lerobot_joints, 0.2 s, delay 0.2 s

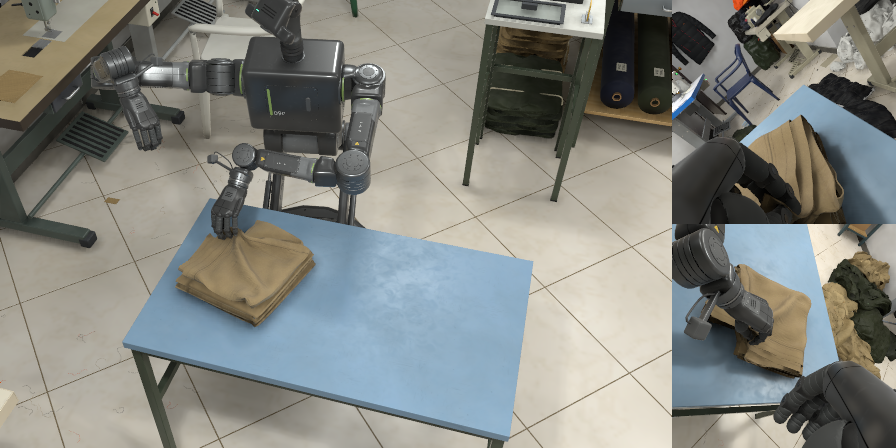R joints 127 79 -78 110 113 -99 -7, 376 -354 322, -14 -15 -98, 69 70 -21, 34, tips 15 22 124, 21 72 125, 4 71 125, -13 72 122, -27 74 109. L joints 88 1 -91 101 28 -85 84, 479 -155 84, 21 -7 -98, -93 30 -22, 0, tips 13 -52 119, 22 -55 125, 4 -61 127, -13 -51 122, -28 -52 109. Torso joints 173. Base. Camera 1932 336 1565, -71 -8 -70, -11 99 -1
{"right_j1.pos": 126.5, "right_j2.pos": 78.9, "right_j3.pos": -77.6, "right_j4.pos": 109.6, "right_j5.pos": 113.2, "right_j6.pos": -98.8, "right_j7.pos": -7.0, "right_grip.pos": 36, "right_thumb_x.pos": 14.6, "right_thumb_y.pos": 22.4, "right_thumb_z.pos": 124.3, "right_index_x.pos": 20.6, "right_index_y.pos": 71.6, "right_index_z.pos": 125.5, "right_middle_x.pos": 3.9, "right_middle_y.pos": 71.4, "right_middle_z.pos": 125.2, "right_ring_x.pos": -12.8, "right_ring_y.pos": 71.8, "right_ring_z.pos": 121.7, "right_little_x.pos": -27.4, "right_little_y.pos": 73.9, "right_little_z.pos": 109.2, "left_j1.pos": 87.6, "left_j2.pos": 0.7, "left_j3.pos": -91.2, "left_j4.pos": 101.2, "left_j5.pos": 28.2, "left_j6.pos": -84.9, "left_j7.pos": 84.2, "left_grip.pos": 0, "left_thumb_x.pos": 13.1, "left_thumb_y.pos": -52.5, "left_thumb_z.pos": 118.7, "left_index_x.pos": 21.5, "left_index_y.pos": -54.6, "left_index_z.pos": 124.9, "left_middle_x.pos": 4.2, "left_middle_y.pos": -60.7, "left_middle_z.pos": 126.8, "left_ring_x.pos": -12.7, "left_ring_y.pos": -51.2, "left_ring_z.pos": 122.0, "left_little_x.pos": -28.1, "left_little_y.pos": -52.1, "left_little_z.pos": 108.7, "t1.pos": 173.3, "forward.pos": 0.0, "left.pos": 0.0, "turn_left.pos": 0.0}

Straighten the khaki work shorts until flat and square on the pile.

{"right_j1.pos": 126.5, "right_j2.pos": 78.7, "right_j3.pos": -77.4, "right_j4.pos": 109.4, "right_j5.pos": 113.5, "right_j6.pos": -98.2, "right_j7.pos": -7.2, "right_grip.pos": 36, "right_thumb_x.pos": 14.1, "right_thumb_y.pos": 21.8, "right_thumb_z.pos": 124.3, "right_index_x.pos": 21.0, "right_index_y.pos": 71.1, "right_index_z.pos": 125.2, "right_middle_x.pos": 3.9, "right_middle_y.pos": 70.9, "right_middle_z.pos": 125.2, "right_ring_x.pos": -12.8, "right_ring_y.pos": 71.4, "right_ring_z.pos": 121.6, "right_little_x.pos": -27.4, "right_little_y.pos": 73.5, "right_little_z.pos": 109.2, "left_j1.pos": 87.2, "left_j2.pos": -1.1, "left_j3.pos": -95.9, "left_j4.pos": 102.6, "left_j5.pos": 19.2, "left_j6.pos": -86.0, "left_j7.pos": 90.1, "left_grip.pos": 0, "left_thumb_x.pos": 21.0, "left_thumb_y.pos": -78.1, "left_thumb_z.pos": 101.6, "left_index_x.pos": 19.1, "left_index_y.pos": -33.3, "left_index_z.pos": 114.0, "left_middle_x.pos": 5.0, "left_middle_y.pos": -43.0, "left_middle_z.pos": 118.1, "left_ring_x.pos": -12.5, "left_ring_y.pos": -50.7, "left_ring_z.pos": 121.5, "left_little_x.pos": -27.9, "left_little_y.pos": -52.9, "left_little_z.pos": 108.7, "t1.pos": 172.8, "forward.pos": 0.1, "left.pos": 0.0, "turn_left.pos": 0.0}
